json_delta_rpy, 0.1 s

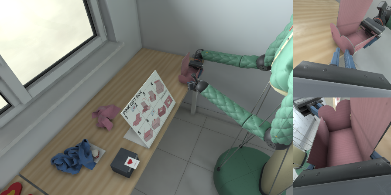R 667 -306 766, -2 90 -44, 100 2 0, 106. L 623 -156 812, 64 -59 -50, -68 -73 0, 16. Base. Camera 241 924 1802, 43 -57 -70, -85 -52 -10

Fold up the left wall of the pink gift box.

{"right": {"grip": 0.95}, "left": {"position": {"x": 1.1, "y": -3.5, "z": 0.7}}}
